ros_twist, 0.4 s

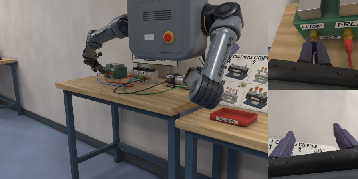R 265 -178 1109, 75 -34 57, -59 -74 32, 94. L 450 874 907, 82 13 -56, -11 -92 -37, 14. Base. Camera -1044 -643 1230, 76 62 -22, 62 -78 -4

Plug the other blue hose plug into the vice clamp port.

right_twist: {linear: {x: 0.000, y: 0.000, z: 0.000}, angular: {x: 0.00, y: 0.00, z: 0.00}}
right_gripper: {position: 0.094}
left_twist: {linear: {x: 0.031, y: -0.005, z: 0.002}, angular: {x: 0.00, y: 0.00, z: 0.00}}
left_gripper: {position: 0.000}
cmd_vel: {linear: {x: 0.000, y: 0.000}, angular: {z: 0.003}}
